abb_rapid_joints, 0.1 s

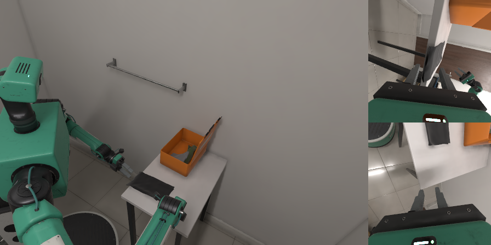R joints 82 70 -91 117 80 -58 -83, 559 -309 160, 33 28 -90, 68 59 43, 30. L joints -6 47 -43 125 -163 15 -78, 410 96 13, 60 -72 -34, 23 -25 94, 52. Torso joints 655. Base. Camera 319 -752 1063, 34 72 -61, 93 -35 10
T_ROB_R: MoveAbsJ [81.7,70.4,-90.7,116.7,80.3,-58.4,-83.1], vmax, fine, tool0;
T_ROB_R: g_MoveTo 29.6;
T_ROB_L: MoveAbsJ [-6.2,47.3,-42.6,124.8,-163.0,14.9,-77.9], vmax, fine, tool0;
T_ROB_L: g_MoveTo 51.8;
Set_torso [654.8];
Set_base [0.0,0.0,0.0];

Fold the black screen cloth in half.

T_ROB_R: MoveAbsJ [81.8,70.4,-90.7,116.7,80.4,-58.5,-83.1], vmax, fine, tool0;
T_ROB_R: g_MoveTo 30.2;
T_ROB_L: MoveAbsJ [-5.6,45.4,-43.1,123.5,-162.0,15.5,-79.8], vmax, fine, tool0;
